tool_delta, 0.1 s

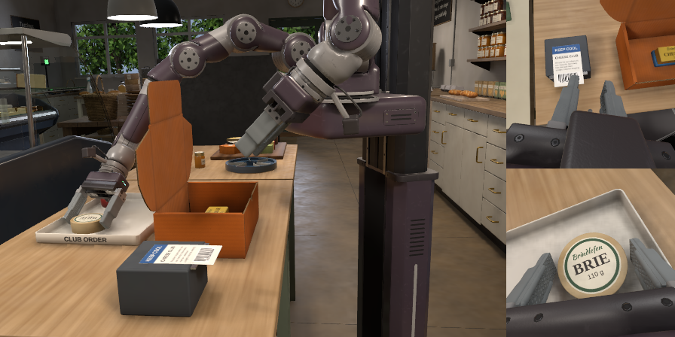R -396 323 1024, -28 64 -71, -93 0 36, 94. L -7 113 716, -68 71 17, 36 12 92, 30. Base. Camera 351, -1 21 98, 100 3 0

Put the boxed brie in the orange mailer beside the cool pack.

R500501500500501500483 L500500500500500500500 B500500500
